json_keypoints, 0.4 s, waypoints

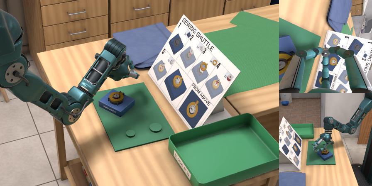R 612 192 122, 73 25 -64, 68 -33 65, 21, tips 0 -18 152, 16 9 152, -17 10 152. Camera -173 -1049 1220, 43 64 -63, 85 -53 3
{"arm": {"points": [524.9, 161.6, 198.1, 598.2, 198.5, 108.2, 626.3, 184.9, 134.9], "thumb": [0.0, -18.4, 152.1], "index": [16.4, 9.5, 152.3], "middle": [-16.6, 9.6, 152.0]}}

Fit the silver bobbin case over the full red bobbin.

{"arm": {"points": [518.7, 157.2, 213.2, 573.5, 189.1, 110.6, 588.2, 167.9, 115.2], "thumb": [0.0, -14.7, 150.0], "index": [10.0, 5.8, 149.2], "middle": [-10.4, 6.1, 149.0]}}
